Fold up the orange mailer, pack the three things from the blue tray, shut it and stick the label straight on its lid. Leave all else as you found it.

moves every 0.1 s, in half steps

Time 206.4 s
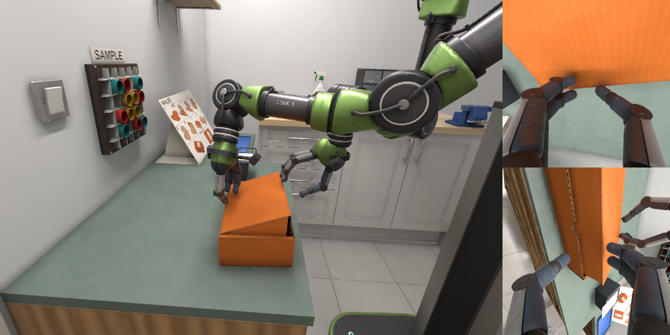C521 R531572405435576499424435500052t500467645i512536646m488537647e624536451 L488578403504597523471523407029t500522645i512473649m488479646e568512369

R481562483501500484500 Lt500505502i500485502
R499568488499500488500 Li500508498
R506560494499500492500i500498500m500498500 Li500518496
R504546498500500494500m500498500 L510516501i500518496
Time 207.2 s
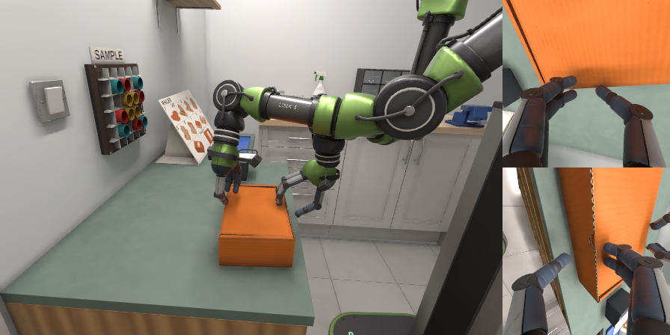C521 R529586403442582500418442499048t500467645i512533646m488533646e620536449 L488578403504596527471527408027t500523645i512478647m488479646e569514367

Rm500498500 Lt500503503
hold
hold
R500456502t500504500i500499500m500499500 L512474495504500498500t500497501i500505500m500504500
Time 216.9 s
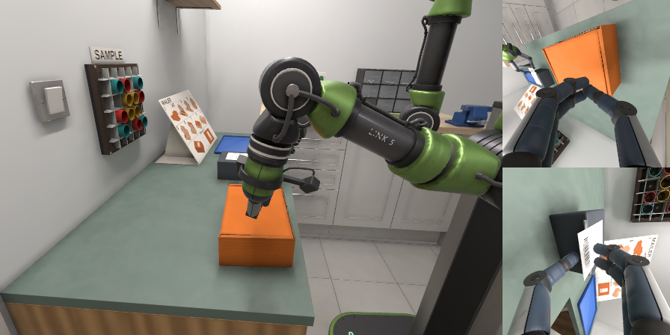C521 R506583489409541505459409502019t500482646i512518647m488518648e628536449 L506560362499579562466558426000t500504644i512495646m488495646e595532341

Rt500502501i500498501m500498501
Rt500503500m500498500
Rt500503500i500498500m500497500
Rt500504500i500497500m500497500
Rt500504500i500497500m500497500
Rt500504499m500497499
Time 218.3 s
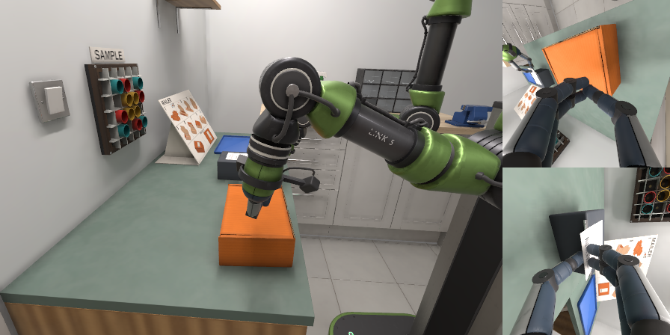C521 R506583489409541505459409502001t500491646i512509647m488509647e628536449 L506560362499579562466558426000t500504644i512495646m488495646e595532341

R502480500
R504478500
R504482500t500500499m500499500
R504486500m500501500
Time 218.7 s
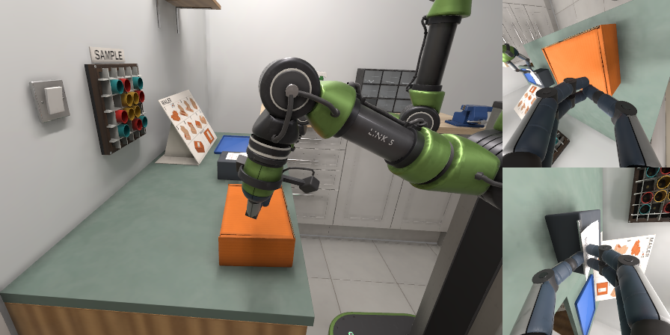C521 R506580489409541505459409502000t500491646i512508646m488507646e628536449 L506560362499579562466558426000t500504644i512495646m488495646e595532341

hold
hold
hold
hold
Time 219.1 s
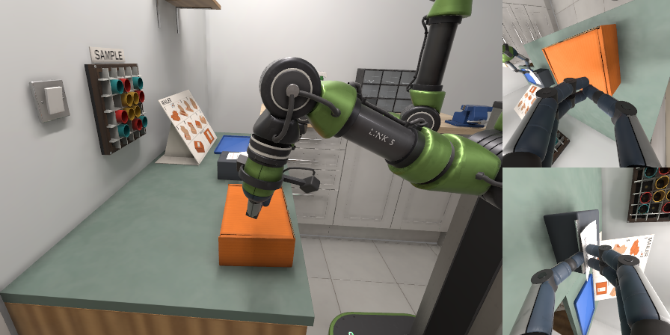C521 R506579489409541505459409502000t500491645i512508646m488508646e628536449 L506560362499579562466558426000t500504644i512495646m488495646e595532341

R506474500t500501501
R510450499t500502500
R518430499t500502500
R524426496t500501500
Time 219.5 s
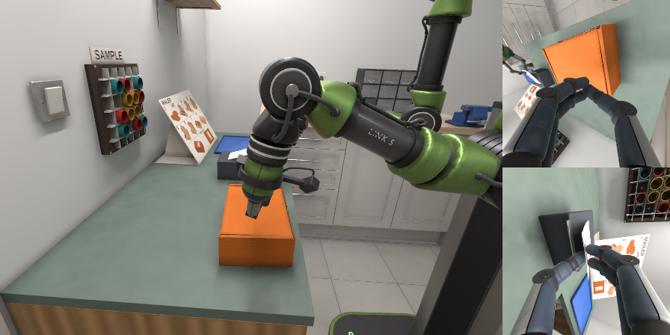C521 R507574489409541505459409502000t500492645i512508646m488509646e629536449 L506560362499579562466558426000t500504644i512495646m488495646e595532341

R528424496
R528428498t500499500m500499500
R522446498t500498500
Rt500497500
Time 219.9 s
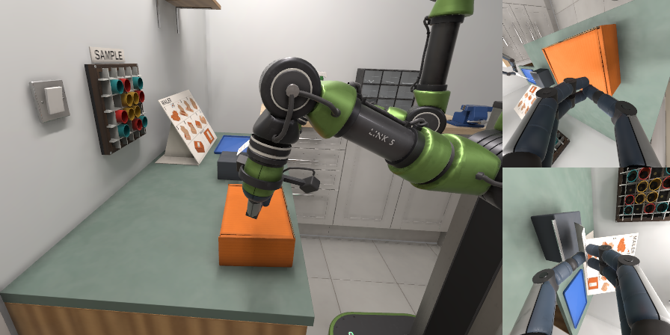C521 R511564489409541505459409502000t500491646i512508646m488508647e631536447 L506560362499579562466558426000t500504644i512495646m488495646e595532341

hold
hold
Rt500501500
R502498500t500502500
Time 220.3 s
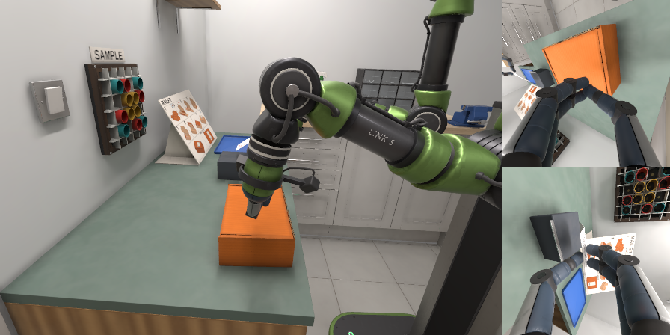C521 R512561489409541505459409502002t500489646i512508646m488508646e632536447 L506560362499579562466558426000t500504644i512495646m488495646e595532341

Rt500503500
Rt500503500
hold
hold
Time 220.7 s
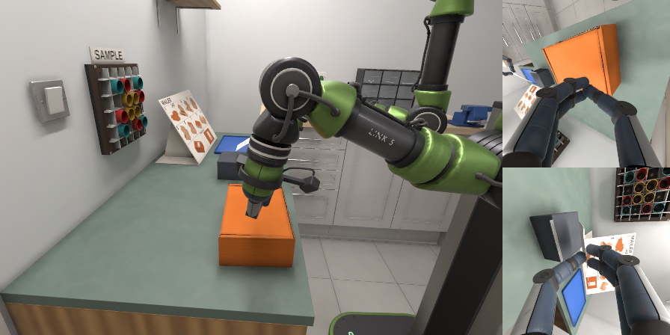C521 R512561489409541505459409502000t500492646i512508646m488508647e632536447 L506560362499579562466558426000t500504644i512495646m488495646e595532341

Rt500500499
R516492495t500499499 L491506511
R547476483500498498500t500498499 L469518536
R561468458500498496500t500498500 L444532562
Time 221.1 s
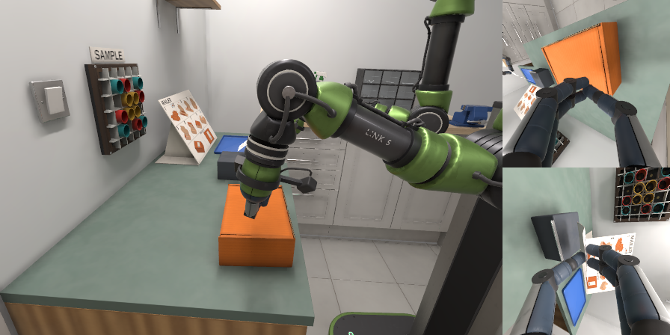C521 R514560488409541505459409502000t500491645i512508646m488508647e633536446 L505561363499579562466558426000t500504644i512495646m488495646e594531341

R551468424t500498500 L429540577
R525476398500498496500t500499501 L435538573
R504484381t500501501 L457524549
R491488374500496498500
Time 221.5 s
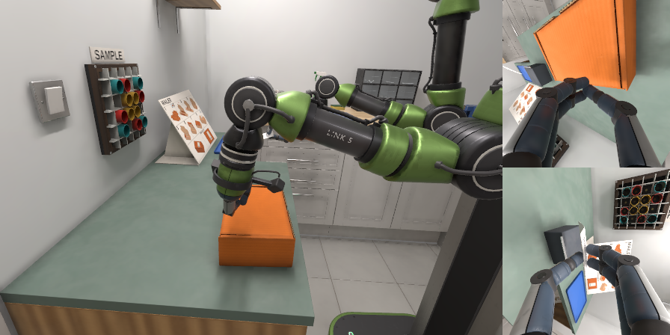C521 R520556475410543504457410502002t500489646i512508646m488508647e642534445 L494567374500579562466558426000t500504644i512495646m488495646e585528345

R489490370t500502500 L495504508
R489490370t500503500
R487490371498496500500t500502499
R485490371498496498500
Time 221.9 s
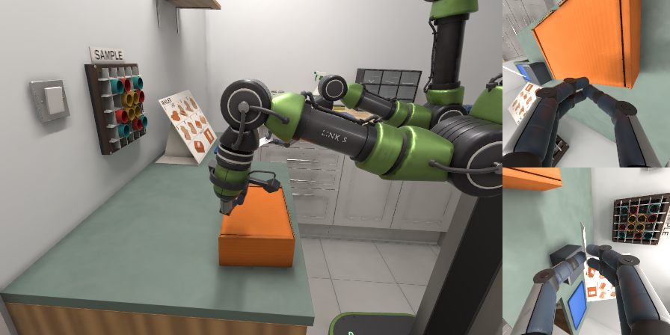C521 R518555454410544503456410501000t500492646i512508646m488508647e644534451 L494567375499579562466558426000t500504644i512495646m488495646e585528345

R485490371t500500499 L502498500500502500500
R487490371500496498500t500499499
R487490371t500498500
R487492371500496498500t500498500
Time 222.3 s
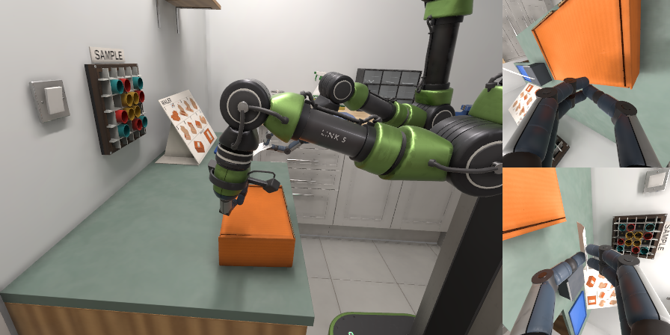C521 R515554437410545502455410501000t500491645i512508646m488508647e638535455 L493567375500579562466558426000t500504644i512495646m488495646e584528345

R487492369t500498501
R489496370498496498500
R491502370t500500501
R495516376t500502501
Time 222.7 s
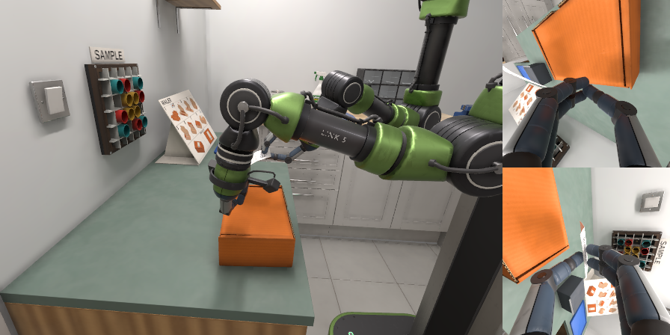C521 R513553416411545501455411500002t500489646i512508646m488508647e628536453 L494567375500579562466558426000t500504644i512495646m488495646e584528345

R498536384500496498500t500503500
R505562407500498496500t500503499
R512588439499498490500t500503498
R516596471499498486500t500501499
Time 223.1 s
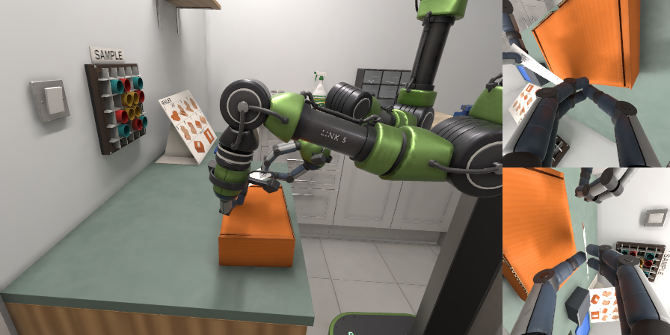C521 R513561398412547500453412500000t500492646i512508646m488508647e621536449 L494567375500579562466558426000t500504644i512495646m488495646e585528345

R517584491499498486500t500499499
R518564499499498486500t500498500
R516548501499500488500t500497500
R512534501499500490500
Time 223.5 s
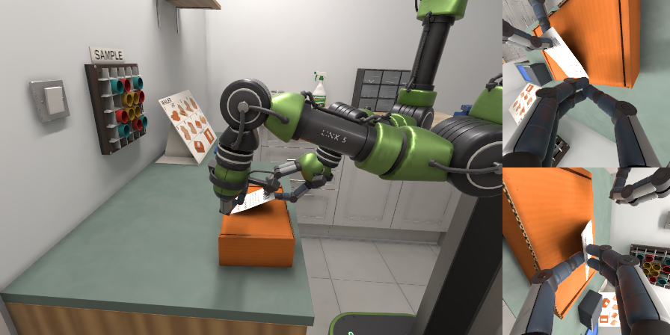C521 R516573396415553500447415500001t500490645i512508646m488508647e621536449 L494567375500579562466558426000t500504644i512495646m488495646e585528345

Rt500499501
hold
Rt500502500
Rt500503500
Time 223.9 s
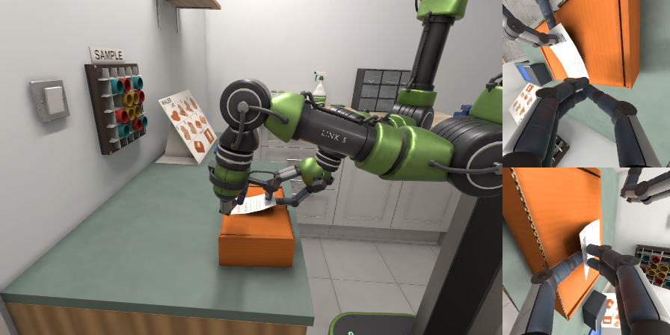C521 R516576396417556500444417500002t500489646i512508646m488508647e621536449 L494567375500579562466558426000t500504644i512495646m488495646e585528345

Rt500503500
hold
R502500500
Rt500501499
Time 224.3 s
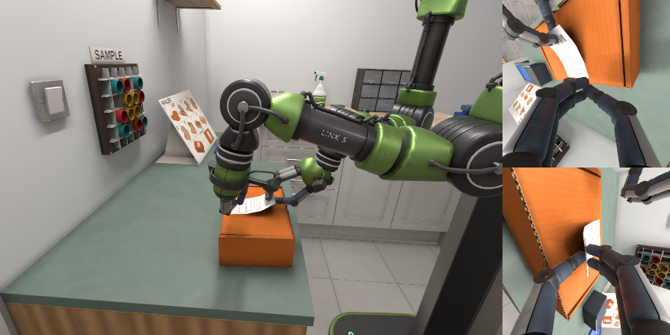C521 R516576396417556500444417500000t500492646i512508646m488508647e621536449 L494567375500579562466558426000t500504644i512495646m488495646e585528345

Rt500500498 L503502510
R504498502500498500500t500499498 L509514541
Rt500498498 L515526575
R506498504t500498499 L521538599
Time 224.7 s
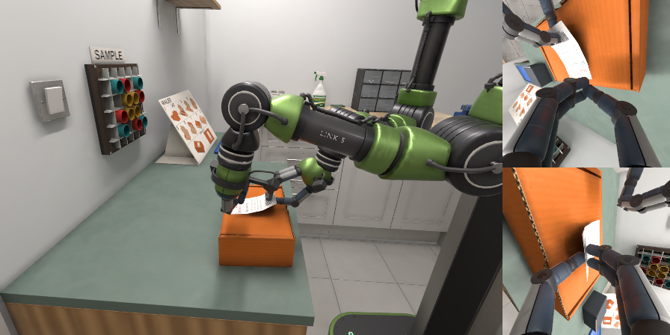C521 R516576396417556499444417500000t500491644i512508646m488508647e622536449 L494568378500579562466558426000t500504644i512495646m488495646e585528346

R506498504500498500500t500498501 L523544599
Rt500499503 L517546573
R502500500500498500500t500501503 L511542545
Rt500504503 L507536520
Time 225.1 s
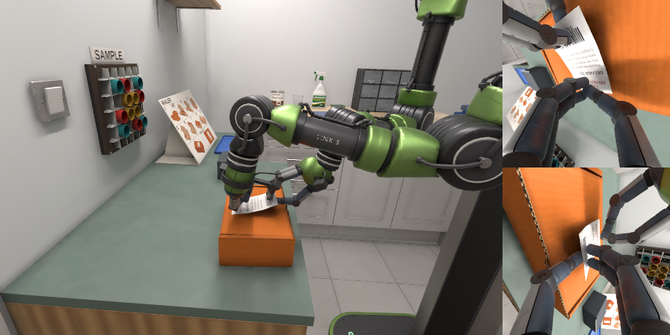C521 R517576397417556498444417499002t500489646i512508646m488508647e622536450 L496575392500579561466558426000t500504644i512495646m488495646e586528350

L505530508
R502498500t500504500 L504524502
Rt500503497 L502520500
Rt500499497 Lt500494498i500506498m500505498
